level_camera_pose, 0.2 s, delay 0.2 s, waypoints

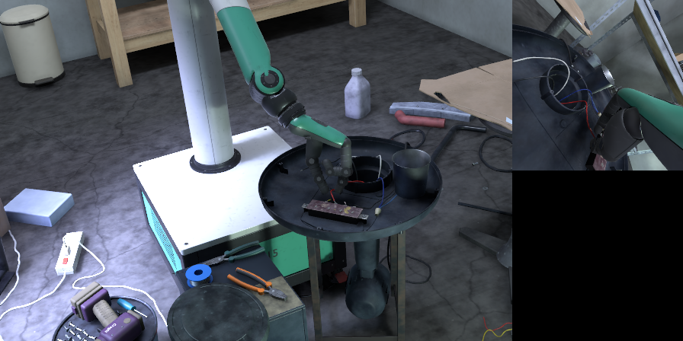R 82 814 1286, -2 91 -41, 97 -9 -24, 1, tips 21 42 153, 24 74 155, 9 54 93. Camera 1303, -5 51 86, 99 11 0
R520703571498591459597491476001t500500500i500500500m500500500

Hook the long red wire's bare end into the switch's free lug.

R520704571498591459597491476002t500500501i499500500
